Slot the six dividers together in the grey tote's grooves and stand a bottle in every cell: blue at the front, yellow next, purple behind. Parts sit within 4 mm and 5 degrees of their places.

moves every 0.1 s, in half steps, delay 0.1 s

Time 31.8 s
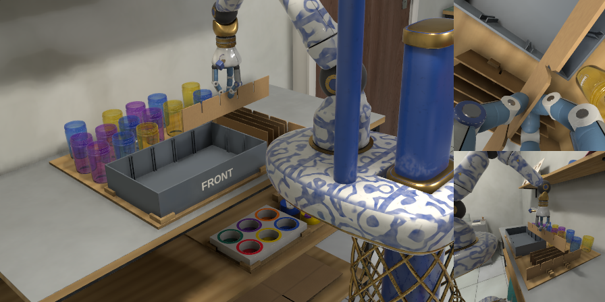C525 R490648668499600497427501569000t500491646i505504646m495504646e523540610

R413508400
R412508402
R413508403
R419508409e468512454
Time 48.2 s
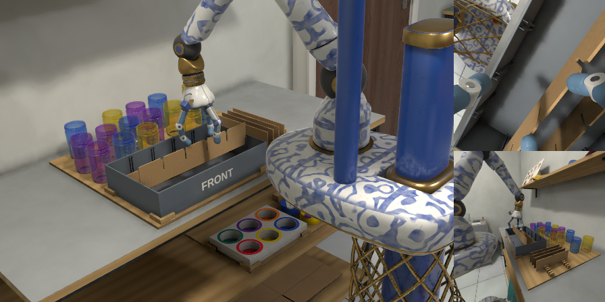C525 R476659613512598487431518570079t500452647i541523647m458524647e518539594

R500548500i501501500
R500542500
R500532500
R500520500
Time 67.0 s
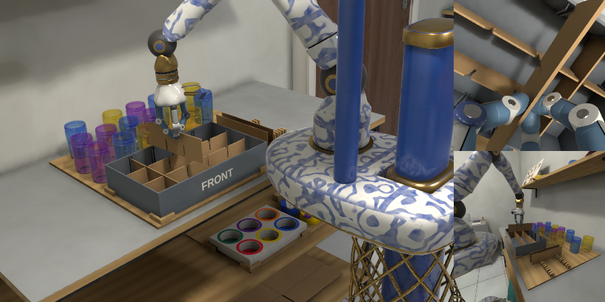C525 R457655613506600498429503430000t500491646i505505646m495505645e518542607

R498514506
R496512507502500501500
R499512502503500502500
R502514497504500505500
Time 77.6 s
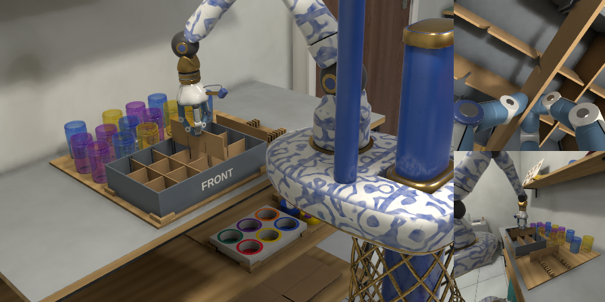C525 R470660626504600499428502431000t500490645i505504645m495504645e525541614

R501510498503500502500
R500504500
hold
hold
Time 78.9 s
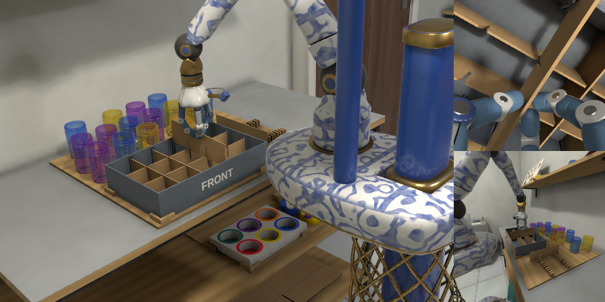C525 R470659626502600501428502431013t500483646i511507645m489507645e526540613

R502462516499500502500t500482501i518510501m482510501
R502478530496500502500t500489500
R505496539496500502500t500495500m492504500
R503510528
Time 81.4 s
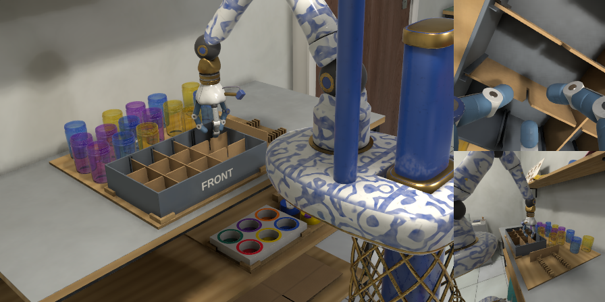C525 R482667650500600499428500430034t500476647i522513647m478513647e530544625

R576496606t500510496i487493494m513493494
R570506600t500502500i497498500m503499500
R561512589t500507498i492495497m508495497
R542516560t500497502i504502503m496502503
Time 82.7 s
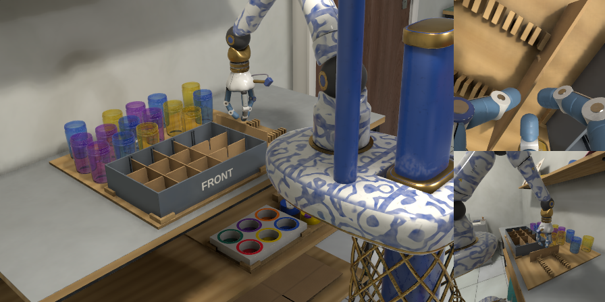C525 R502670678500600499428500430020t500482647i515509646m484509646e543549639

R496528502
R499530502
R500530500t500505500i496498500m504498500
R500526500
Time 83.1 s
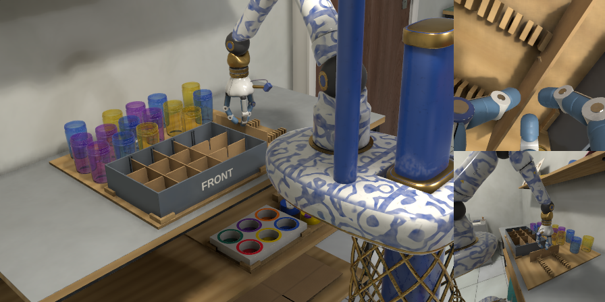C525 R501675678500600499428500431020t500482647i516509647m484509646e542552641

R500520500t500505500i496498500m504498500
Rt500505500i495497500m504497500
Rt500505500m504497500
Rt500505500i495497500m504497500
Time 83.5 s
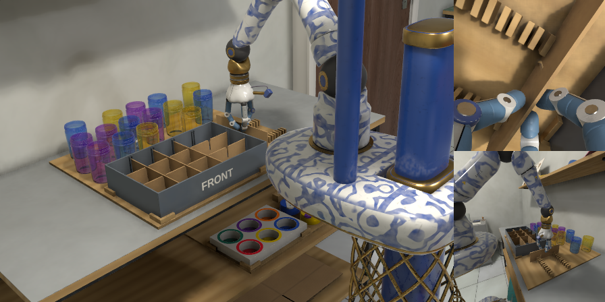C525 R501679678500600499428500431010t500488647i512507647m488507647e540554643

Rt500500499i499500500m505497500
Rt500500499
Rm506496499
Rt500510496i489493494m509494494
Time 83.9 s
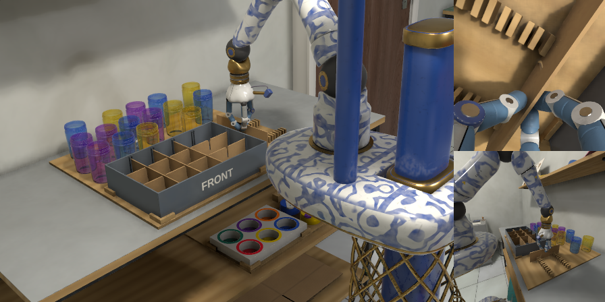C525 R502679678500600499428500431005t500488647i509506647m492505648e540554643

Rt500519490i480488486m517489486
R500492500t500524486i474484479m523485479
R500480500i476485480
R499466497t500521487m522485481
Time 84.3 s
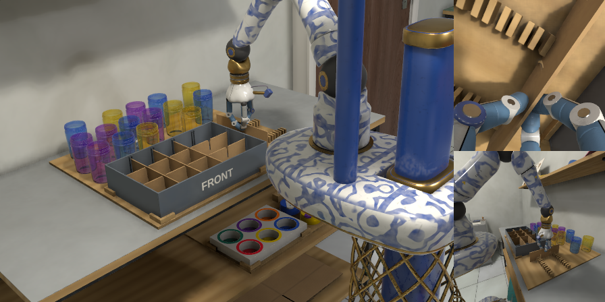C525 R501678678500600499428500431000t500491646i506505645m495504646e541554642

R497454493i477485481
R491438482
R485424466498498499500
R480416455497498498500
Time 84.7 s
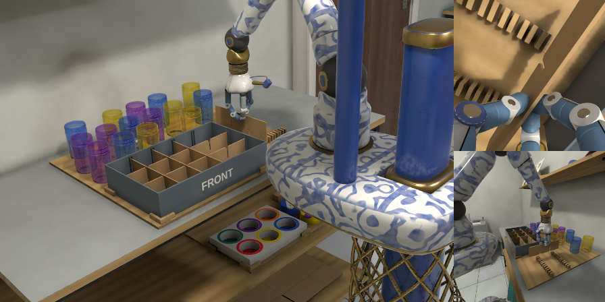C525 R501669677500600500428500431000t500491646i505505645m495504646e543548637

R476416453497500498500
R476432450497500498500
R477460448497500498500
R470484437497500498500
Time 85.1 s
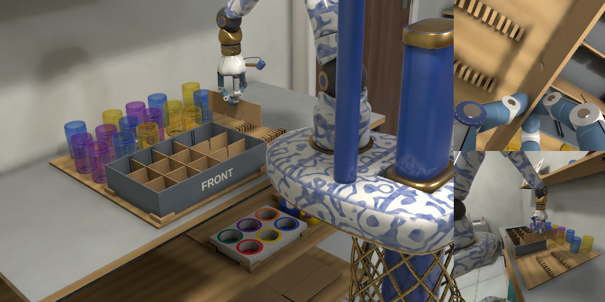C525 R496652667501600499428500430000t500491646i505504645m495504646e545539626

R461500418497500498500
R456506408497500498500
R457506413497500498500
R469510436m521484482
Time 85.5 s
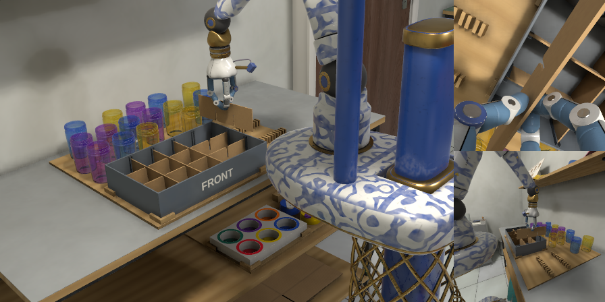C525 R489651650503600497429500430000t500491646i505504645m495504646e541536619

R484516463
R494514484
hold
hold
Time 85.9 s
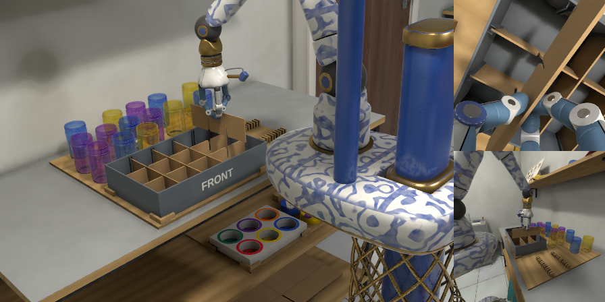C525 R484653640504600496429500430000t500491646i505504645m495504646e538537618

R500500500
hold
R498506499
R497514501502498497500
R497520501
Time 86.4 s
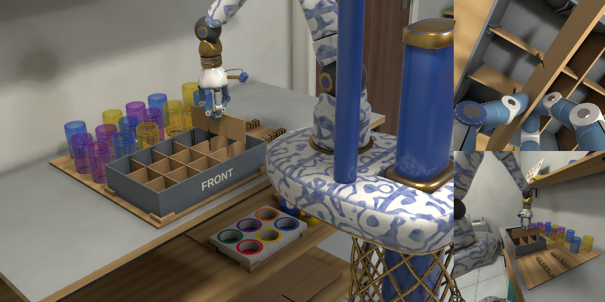C525 R484654640504600496429500430000t500491646i505504645m495504646e537537618

R497520501
R499516502501500498500
R497512505
R495512504503500502500
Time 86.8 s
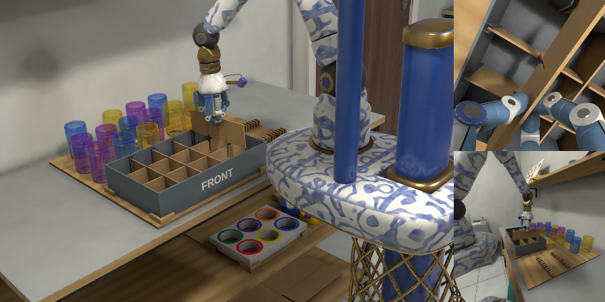C525 R484658641506600497429502429000t500491646i505504645m495504646e534539620

R500512500504500505500
R504512498506500506500m520483482
R504516498506500506500m523486480
R503514495
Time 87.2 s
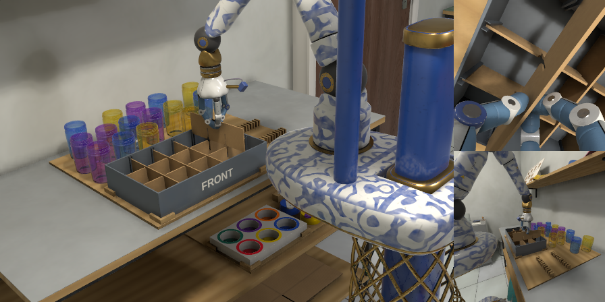C525 R483660641503600500429502430000t500491646i505505645m495504646e534539620

R502508497502500501500
Rt501521487
Rt501521487
R504502498t501521487
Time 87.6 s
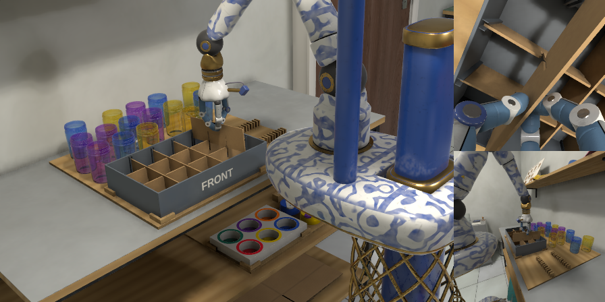C525 R483662640501600502429502430000t500491646i505505645m494504646e534539619

R504496498t501521487
R504486498t501521487
R501476498t501521487
R500470500t501521487
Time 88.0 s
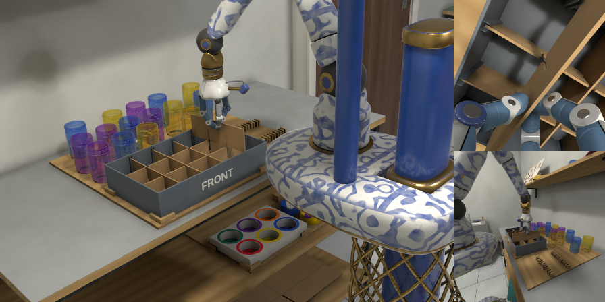C525 R484660640502600501429502430000t500491646i505505645m495504646e534538619

R500470500503498502500t501521487
R501476498507498504500t501521487
R501484498508498506500t501521487
Rt501521487
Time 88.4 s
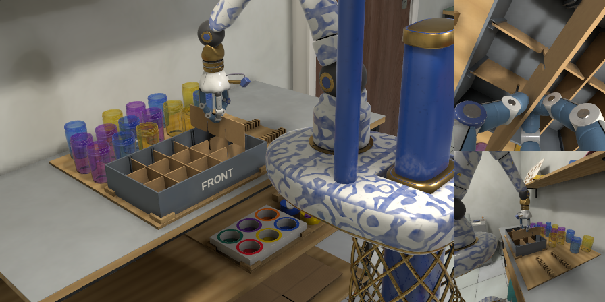C525 R484655640499600505430503429000t500491646i505505645m495504646e537535615

Rt501521487
R500500500t501521487
Rt501521487
R500502500496500495500t501521487
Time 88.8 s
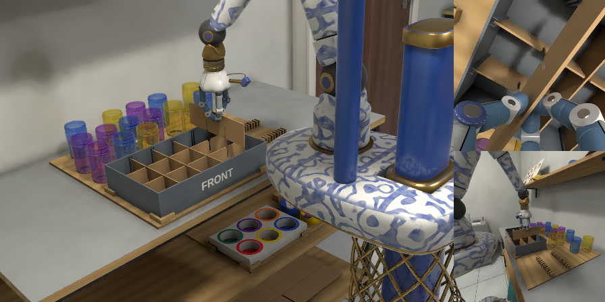C525 R484654640498600506430503429000t500491646i505505645m495504646e538535613

R499510502489502488500t501521487
R498516503487502487500t501521487
R498518503491500492500t501521487
R498516503t501521487
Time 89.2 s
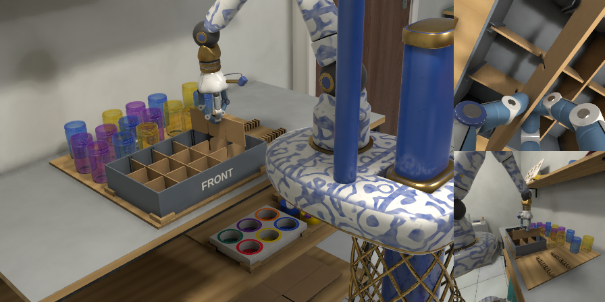C525 R484657640506600499430504429000t500491646i505505645m495504646e535537617

R497512505502500501500t501521487
R498512503503500502500t501521487
R501512498504500505500t501521487
R502514497506500506500t501521487
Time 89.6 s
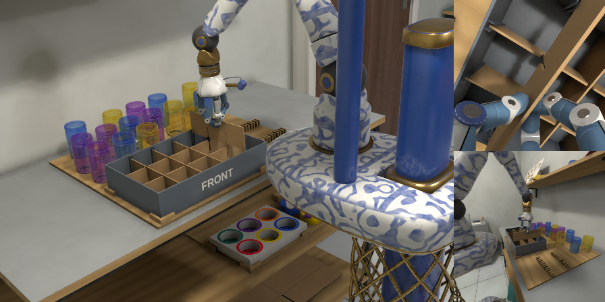C525 R483660641505600500430504429000t500491646i505505645m495504646e533539620

R502514497506500506500t501521487
R501512498504500505500t501521487
Rt501521487
Rt501521487
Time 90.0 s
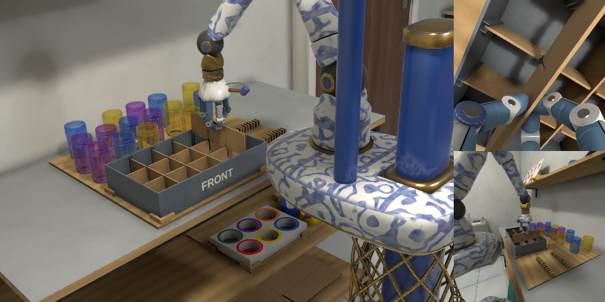C525 R484662640501600503430503429000t500491646i505505645m495504645e534539618

Rt501521487
Rt501521487
R499502502t500511494i488492492m512492492
R499504502t500499500i499500500m501500500
Ri501500500m499500500
Rt500499500i501500500m499501500
R499500502t500499499i501501499m498501499
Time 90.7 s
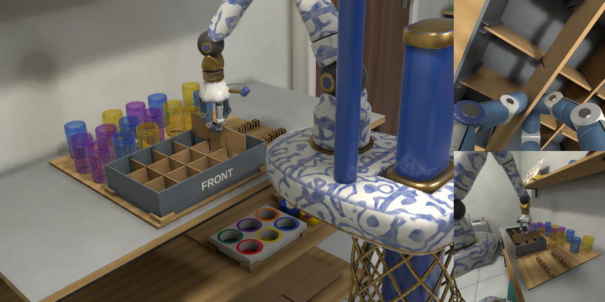C525 R484663640501600503430503429002t500489647i507506646m494505646e533539619

R499498502t500498499i502501499m498501499
R500488500t500491500i508504500m492504500
R500474500t500486500i515507501m487506501
R502462501t500483500i517508501m483508501
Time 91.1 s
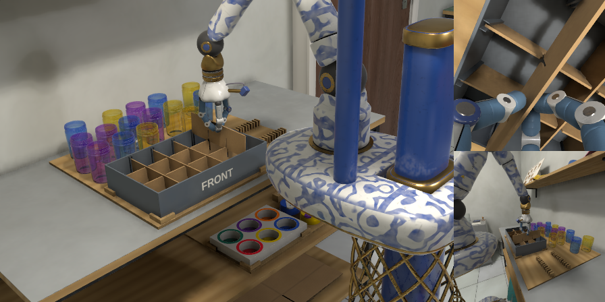C525 R484662640501600503430503429009t500486646i509507645m491507645e534538618

R501456506t500483500i517509501m482509501
R503466517497500501500t500488500i512507500m486507500
R508486534494502501500i508504500
R508504534493502503500t500497500
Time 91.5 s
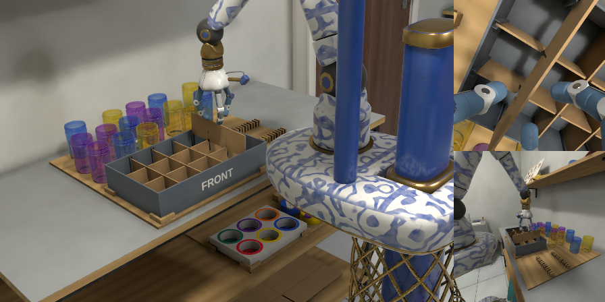C525 R484654642501600503430503429050t500466646i528517647m472516647e538536616

R504516519
R499522504
R500528500
R500538500
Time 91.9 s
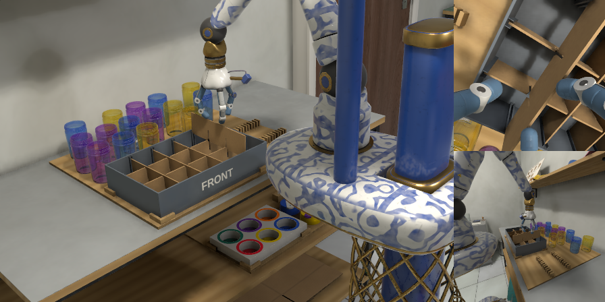C525 R485656647500600499429499430057t500463646i532518646m468518646e538538620

R500552500
R500558500
R500554500m500501501
R501544498500502500500i500501501
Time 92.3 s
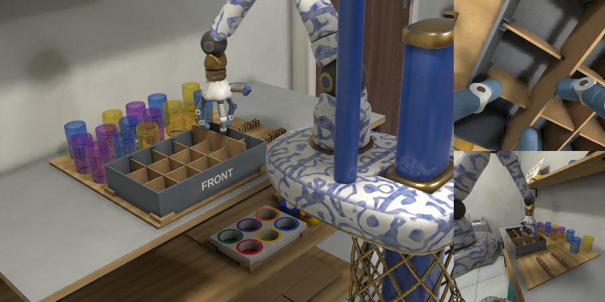C525 R485666647500600499429499430057t500463646i532518646m468518646e534542624

R501530498
R502518501i501501501
hold
hold
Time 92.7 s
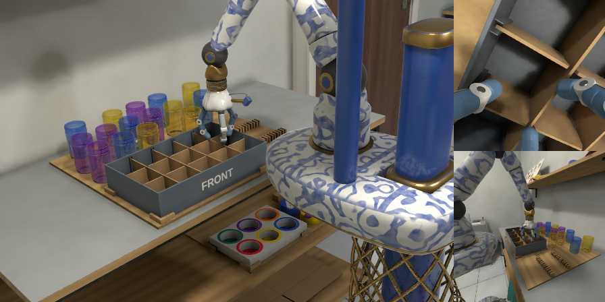C525 R485672646500600499428499430057t500463646i532519647m468519647e531545627

hold
R494498508
R487490523
R474472545
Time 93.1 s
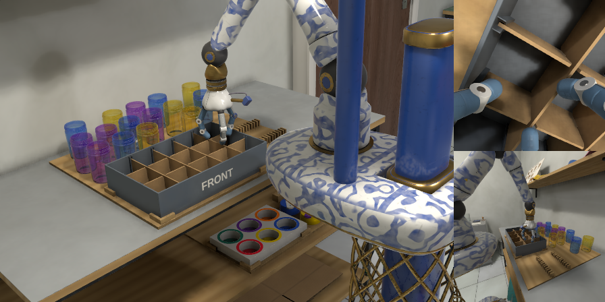C525 R484672648500600499428499430058t500463646i532519647m468519647e531545627

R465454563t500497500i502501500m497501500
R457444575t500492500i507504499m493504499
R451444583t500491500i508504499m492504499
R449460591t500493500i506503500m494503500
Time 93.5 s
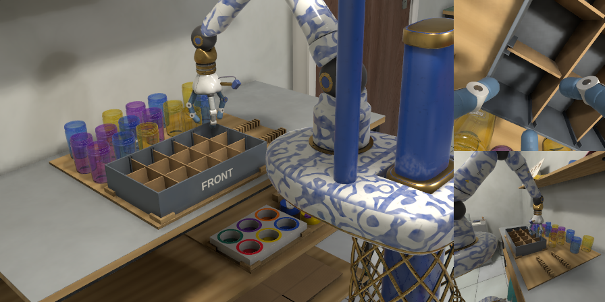C525 R476662662500600499428499430067t500458646i536521647m464521647e531547631

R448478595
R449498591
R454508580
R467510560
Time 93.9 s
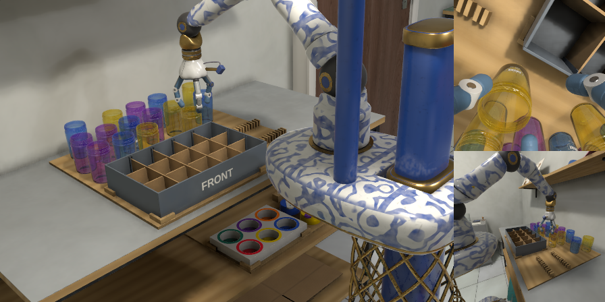C525 R465659681500600498428499430077t500453646i540523647m460523647e526558639

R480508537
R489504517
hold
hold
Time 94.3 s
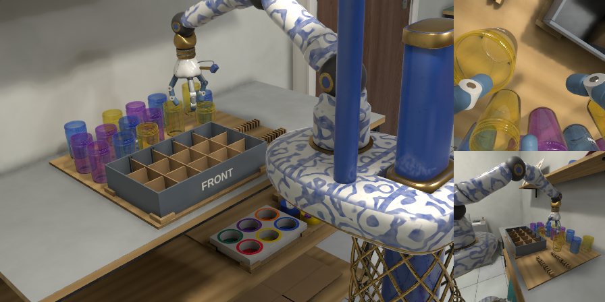C525 R461660688500600499428499430077t500453646i540523647m460523647e522567643

hold
hold
R510498507500508500500
R520498516500516500500
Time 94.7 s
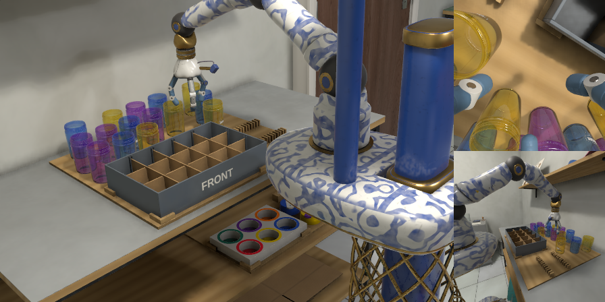C525 R461660688500600499428499431077t500453646i540523647m460523647e522567643

R539500531500532500500
R553500543500544500500
R560500550500550500500
R557500548500550500500
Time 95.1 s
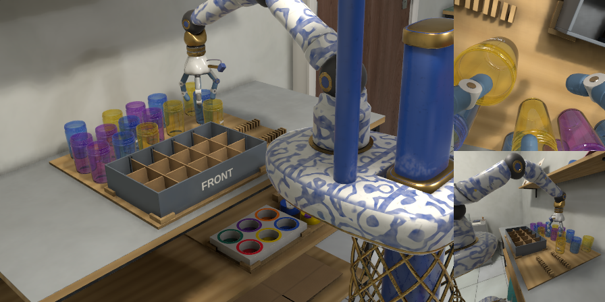C525 R470660696500600499413499452077t500453646i540523647m460523647e525566645

R543500536500538500500
R529500522500524500500
R515500510500512500500
hold
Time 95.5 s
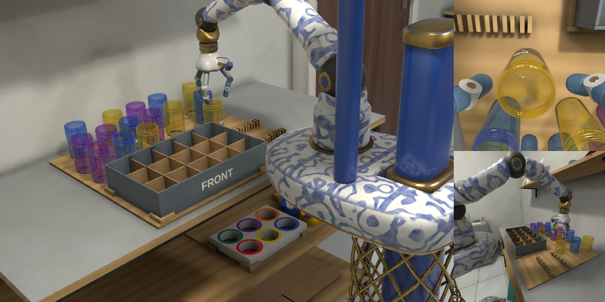C525 R478660702499600499403499475077t500453646i540523647m460523647e529566647

hold
hold
R497510501
R496520502
R498530503
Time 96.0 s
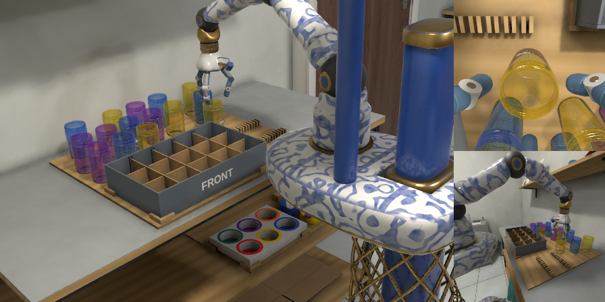C525 R478661703499600499403499475077t500453646i540523647m460523647e529567647

R499534502t500503500i498499500m502499500
R500530500t500508500i493496500m507496500
R500524500t500512500i490494500m510494500
Rt500512500i489494500m511494500
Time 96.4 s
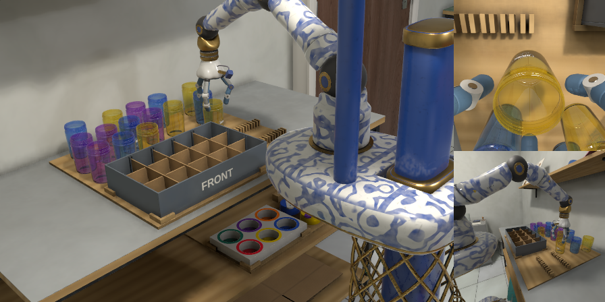C525 R478668703499600499403499475072t500456646i538522647m462522647e528570649

R500504500t500503500i496498499m504498499
Rt500504499i492496498m507496498
Rt500508497i488493496m512493496
R500500500m511493497
R499488497i489493497m511494497
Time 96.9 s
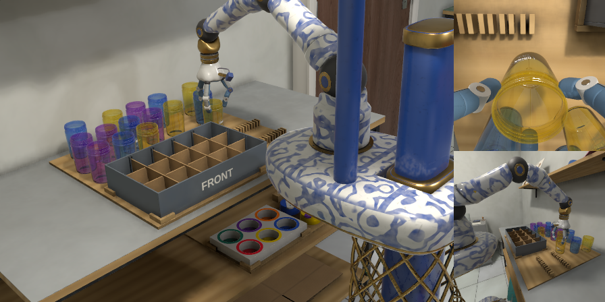C525 R478669703500600499403499475060t500462647i533519647m467519647e527571649

R501468491
R505440475
R511418459
R513408448
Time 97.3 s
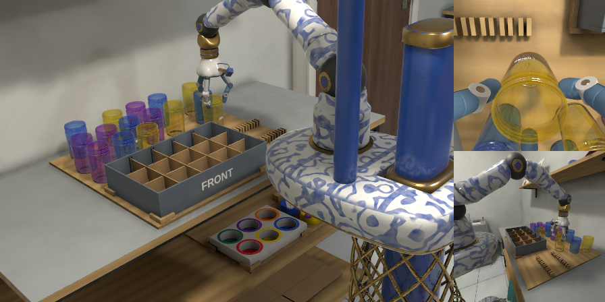C525 R478663701499600499403499475060t500462646i533519647m467519647e529565646

R511410447499500497500
R510432453
R510460453
R515484435
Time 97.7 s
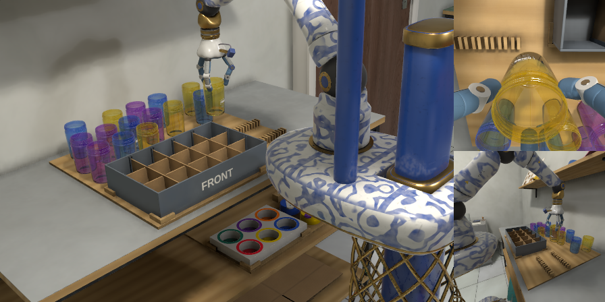C525 R481645690500600500403500475060t500462646i533519647m467519647e534551636

R520498410
R522502392
R524504386
R524504389
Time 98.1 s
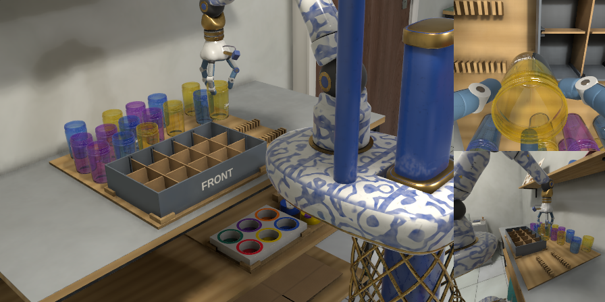C525 R485644672500600500403500475060t500462646i533519647m467519647e538541625

R523504397
R517504425
R510502453
R503500481
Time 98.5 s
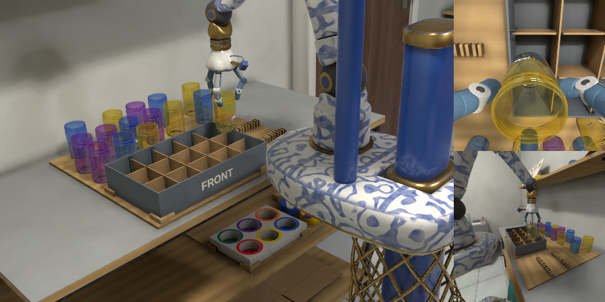C525 R490645651500600500403500475060t500462646i533519647m467519647e542533613

R502500494
hold
hold
R500516500
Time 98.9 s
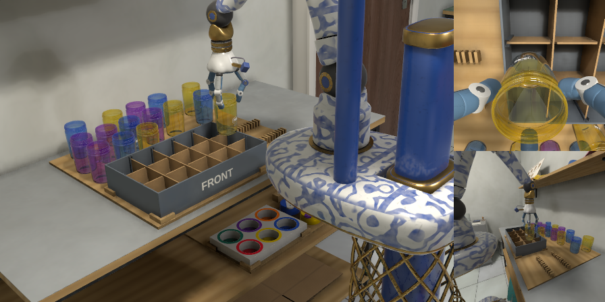C525 R490645649500600500403500475060t500462646i533519647m467519647e543532611

R500536500499500502500
R499564502
R501582503
R502580501
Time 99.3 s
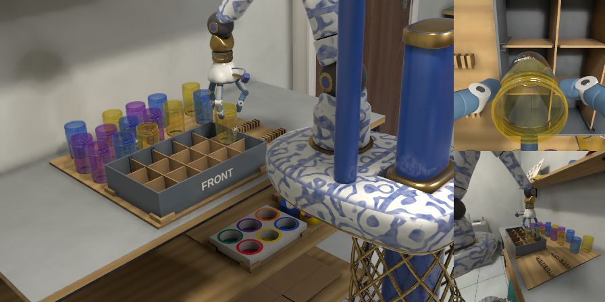C525 R490655649500600499403500475060t500462646i533519647m467519647e540535616

R501564498t500506499i492495498m508495498
R501542498t500502500i497498500m503498500
R500526500t500499500i501500500m499500500
Rt500499500i501501500m499501500
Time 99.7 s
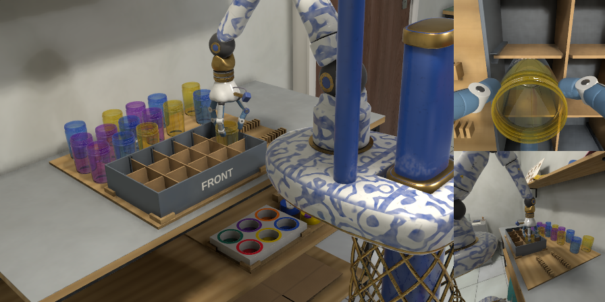C525 R490667649500600499403500475061t500462647i534519647m467519647e534541622

Rt500498500i502501500m498501500
Rt500498500i502501500m498501500
Rt500496500i503502500m497502500
hold
Rt500498500
R500496500
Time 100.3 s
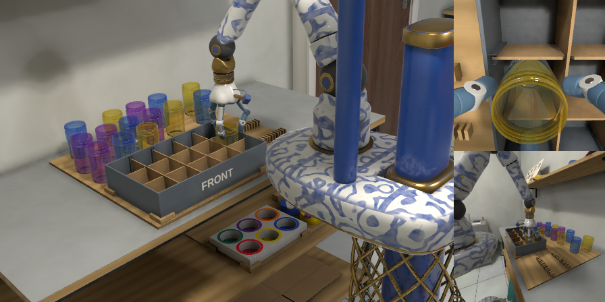C525 R490668649500600499403499475069t500457646i537521647m463521647e533541623

R500484500
R500468500500502500500
R499454504497512501500
R496450517493524503500t500497500i502501500m497502500
